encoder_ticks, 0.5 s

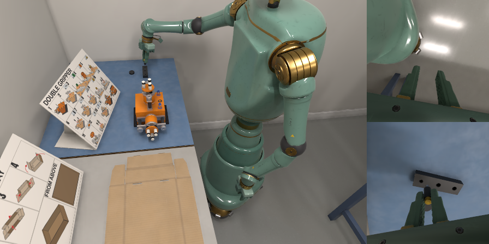R joints 41 48 -24 62 88 -96 -7, 526 -501 875, 19 10 -98, -48 88 0, 13. L joints -12 19 -35 50 18 -30 36, 74 282 483, 0 0 -100, 2 100 0, 30. Torso joints 377. Base. Camera 512 805 1638, -13 -69 -71, -99 16 3
2517,2593,1777,2748,3047,959,1967,13,1907,2261,1652,2622,2254,1707,2458,30,377,0,0,2048

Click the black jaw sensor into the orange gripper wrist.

2417,2664,1731,3148,3104,878,2332,0,1907,2261,1651,2622,2254,1707,2458,30,377,0,0,2048
